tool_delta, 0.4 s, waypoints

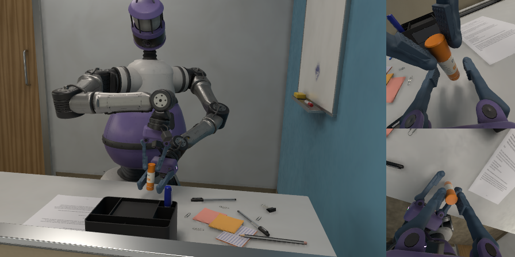R -120 348 985, -16 98 -9, -98 -17 -14, 21. L -124 414 979, -35 36 -86, -93 0 37, 52. Camera 1218, 1 22 97, 100 -3 0

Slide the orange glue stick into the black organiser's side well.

R535523472503505472480 L497499449500479501500
